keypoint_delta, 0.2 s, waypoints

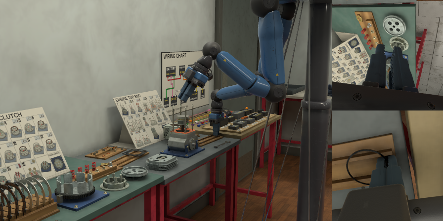R 295 544 2428, 0 100 1, 58 0 82, 4. L 69 234 1721, -52 85 -5, 56 29 -78, 12. Base. Camera 1349, 0 17 99, 100 0 0

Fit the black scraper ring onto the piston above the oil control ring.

R500479498502501504497501496 L491501496503505526500496532 B500500500
